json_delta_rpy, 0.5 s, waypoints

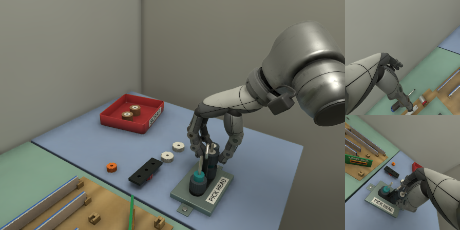R 511 -287 921, 0 0 -100, 98 19 0, 27, tips 15 30 134, 25 74 135, 7 73 136, -11 67 131. L 649 183 1101, 0 0 -100, -100 0 0, 104, tips 9 10 133, 25 -112 135, 6 -113 135, -11 -113 131. Base. Camera 302 77 1220, 58 -67 -48, -74 -67 5

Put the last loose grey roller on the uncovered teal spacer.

{"right": {"position": {"x": -0.6, "y": -0.3, "z": 16.6}, "grip": 0.44, "thumb": {"thumb_x": -2.2, "thumb_y": -10.9, "thumb_z": 0.1}, "index": {"index_x": 0.0, "index_y": 11.2, "index_z": 0.0}, "middle": {"middle_x": 0.0, "middle_y": 10.2, "middle_z": 0.0}, "ring": {"ring_x": 0.0, "ring_y": 15.3, "ring_z": 0.0}}, "left": {"position": {"x": -0.1, "y": 0.2, "z": 0.0}}, "base": {"forward": 0.1, "left": 0.0, "turn_left": 0.0}}
